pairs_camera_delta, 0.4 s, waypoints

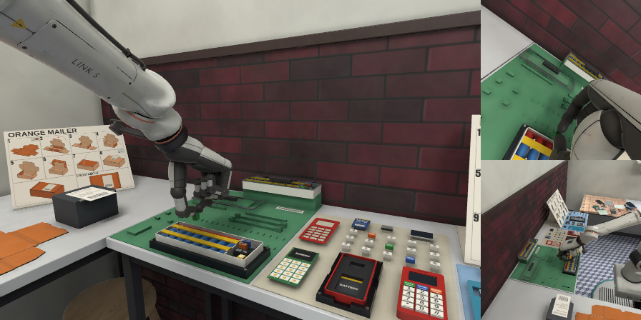R -96 123 674, 2 98 20, 58 -18 80, 0, tips 24 52 155, 26 79 157, 9 63 92, -14 60 82, -31 59 74. Base. Camera 309, -3 -98 -20

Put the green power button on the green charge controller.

position x=+69 y=+19 z=-101 rotation rx=-0.3 ry=-2.3 rz=-0.9 thumb thumb_x=+1 thumb_y=+7 thumb_z=-3 index index_x=+1 index_y=-6 index_z=-3 middle middle_x=+0 middle_y=+0 middle_z=-3 ring ring_x=+0 ring_y=+1 ring_z=-2 little little_x=+0 little_y=+1 little_z=-2 | base forward=+0 left=+0 turn_left=+0.0
